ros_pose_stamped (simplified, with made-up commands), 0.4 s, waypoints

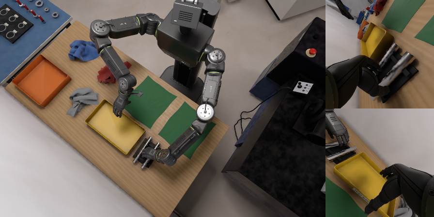R 554 -74 991, 0 0 -100, 100 0 0, 81, tips 13 -10 103, 18 89 104, 3 90 105, -11 90 102, -24 88 86. L 683 181 868, 28 0 -96, 1 100 0, 42, tips 12 -12 104, 18 -67 105, 3 -67 105, -10 -67 102, -23 -69 92. Base. Camera 705 287 2095, -24 -16 -96, -55 84 0
right_pose: {position: {x: 0.5541, y: -0.0743, z: 0.9907}, orientation: {x: 0.707, y: 0.707, z: -0.001, w: 0.000}}
right_gripper: {position: 0.0806}
right_thumb: {thumb_x: 0.0125, thumb_y: -0.0103, thumb_z: 0.1033}
right_index: {index_x: 0.0178, index_y: 0.0890, index_z: 0.1043}
right_middle: {middle_x: 0.0033, middle_y: 0.0896, middle_z: 0.1053}
right_ring: {ring_x: -0.0106, ring_y: 0.0899, ring_z: 0.1022}
right_little: {little_x: -0.0237, little_y: 0.0878, little_z: 0.0858}
left_pose: {position: {x: 0.6830, y: 0.1814, z: 0.8676}, orientation: {x: 0.003, y: 0.990, z: 0.000, w: 0.140}}
left_gripper: {position: 0.0418}
left_thumb: {thumb_x: 0.0122, thumb_y: -0.0121, thumb_z: 0.1040}
left_index: {index_x: 0.0176, index_y: -0.0665, index_z: 0.1054}
left_middle: {middle_x: 0.0034, middle_y: -0.0665, middle_z: 0.1049}
left_ring: {ring_x: -0.0104, ring_y: -0.0673, ring_z: 0.1022}
left_little: {little_x: -0.0230, little_y: -0.0686, little_z: 0.0920}
base: {forward: 0.0000, left: 0.0000, turn_left: 0.000}

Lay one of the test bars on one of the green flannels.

right_pose: {position: {x: 0.5543, y: -0.0742, z: 0.9910}, orientation: {x: 0.707, y: 0.707, z: -0.001, w: 0.001}}
left_pose: {position: {x: 0.6828, y: 0.1815, z: 0.8427}, orientation: {x: 0.003, y: 0.990, z: 0.000, w: 0.141}}
left_gripper: {position: 0.0420}
left_thumb: {thumb_x: 0.0122, thumb_y: -0.0119, thumb_z: 0.1040}
left_index: {index_x: 0.0176, index_y: -0.0672, index_z: 0.1052}
left_middle: {middle_x: 0.0034, middle_y: -0.0662, middle_z: 0.1053}
left_ring: {ring_x: -0.0105, ring_y: -0.0671, ring_z: 0.1022}
left_little: {little_x: -0.0234, little_y: -0.0687, little_z: 0.0922}
